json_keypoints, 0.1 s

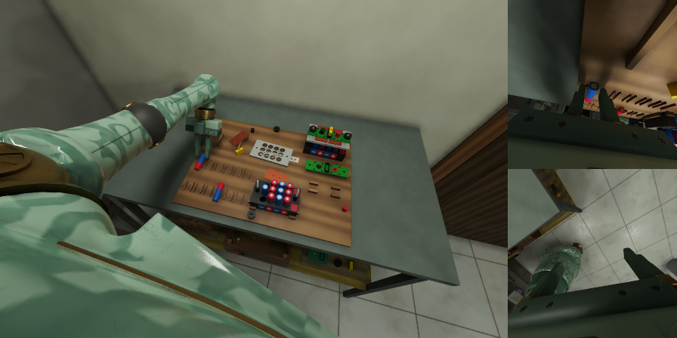R 356 -434 145, 0 0 -100, 0 -100 0, 110. L 422 444 32, -53 -17 -83, 31 -95 0, 25. Base. Head 32 55. Camera 118 39 608, 49 31 -82, 54 -84 0
{"right": {"points": [355.7, -433.9, 264.8, 355.5, -368.8, 144.8, 355.6, -498.8, 144.7]}, "left": {"points": [486.1, 464.3, 132.0, 429.3, 422.7, 32.3, 415.4, 465.2, 32.5]}, "base": [0.0, 0.0, 0.000], "head": [0.566, 0.957]}

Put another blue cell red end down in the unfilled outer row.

{"right": {"points": [355.7, -434.1, 264.6, 355.5, -369.1, 144.7, 355.6, -499.1, 144.6]}, "left": {"points": [485.7, 464.3, 126.2, 429.0, 422.8, 26.3, 415.2, 465.4, 26.6]}, "base": [0.0, 0.1, 0.000]}
